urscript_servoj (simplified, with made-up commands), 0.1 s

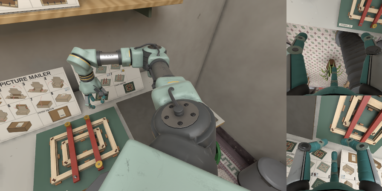R joints 71 64 -71 102 -136 113 139, 466 -396 190, 0 -1 -100, 76 65 0, 40, tips 0 -28 147, 24 14 147, -24 14 146. L joints 109 27 -94 108 -108 109 -45, 444 85 345, 0 0 -100, 0 -100 0, 142, tips 0 82 147, 71 -41 147, -71 -41 147. Torso joints 507. Base. Head -65 44. Camera 61 -76 685, 30 -65 -70, -91 -42 0
right: servoj([1.2311, 1.1186, -1.2414, 1.7784, -2.3711, 1.9807, 2.4201])
right: rq_move(183)
right: set_thumb([0.000, -0.028, 0.147])
right: set_index([0.024, 0.014, 0.147])
right: set_middle([-0.024, 0.014, 0.146])
left: servoj([1.8948, 0.4704, -1.6375, 1.8804, -1.8821, 1.8966, -0.7801])
left: rq_move(0)
left: set_thumb([0.000, 0.082, 0.147])
left: set_index([0.071, -0.041, 0.147])
left: set_middle([-0.071, -0.041, 0.147])
set_torso([0.507])
set_base([0.000, 0.000, 0.0000])
set_head([-1.1414, 0.7717])

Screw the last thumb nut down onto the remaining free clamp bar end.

right: servoj([1.2820, 1.2948, -1.2476, 1.8822, -2.3002, 2.0138, 2.1734])
right: set_middle([-0.024, 0.014, 0.147])
set_base([0.000, 0.000, -0.0003])
